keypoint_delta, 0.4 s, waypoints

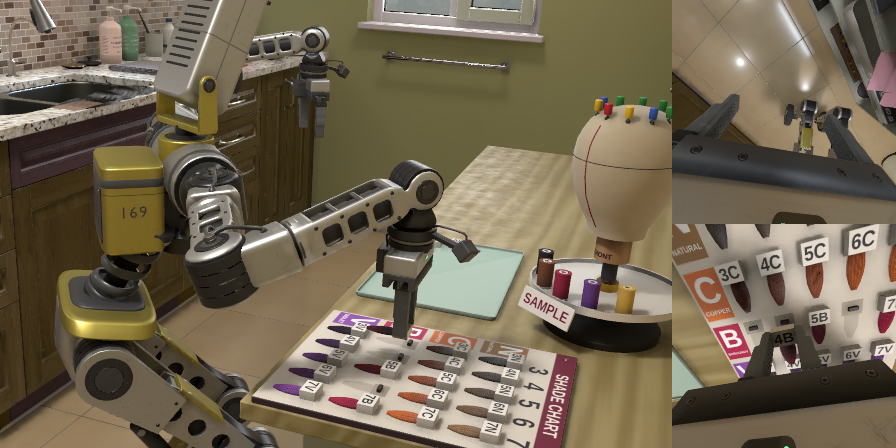R 125 500 1097, 0 100 0, -33 0 -94, 29. L -40 388 1954, 0 100 0, 35 0 -94, 110. Base. Camera 568, 2 31 95, 100 -5 0

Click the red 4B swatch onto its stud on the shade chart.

R500500498491501472510501527 L500500500 B500500500
